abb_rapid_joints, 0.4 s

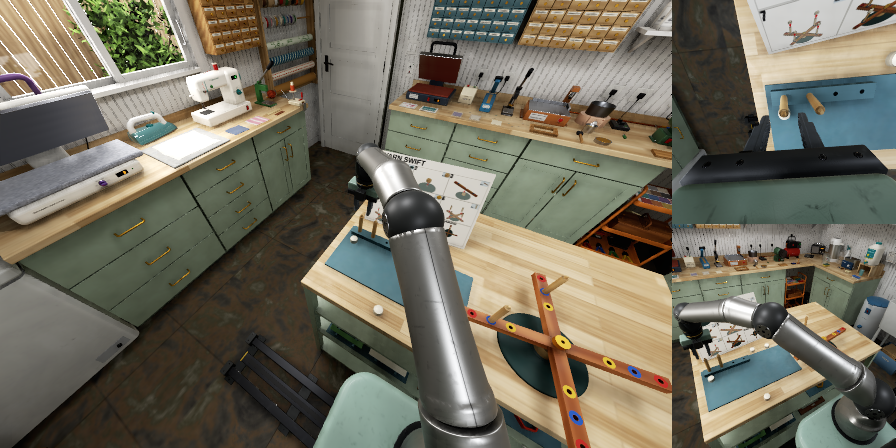R joints -40 55 -7 54 6 71 36, 588 411 148, 0 0 -100, -3 -100 0, 40. Torso joints 585. Base. Camera 2 190 727, 59 34 -73, 50 -87 0
MoveAbsJ [-40.1,54.9,-7.2,54.3,6.2,71.0,35.6], vmax, fine, tool0;
g_MoveTo 40.0;
Set_torso [585.3];
Set_base [0.0,0.0,0.0];

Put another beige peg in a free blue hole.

MoveAbsJ [-40.1,56.7,-7.0,56.3,6.3,67.3,35.5], vmax, fine, tool0;
Set_base [0.0,-0.2,0.0];
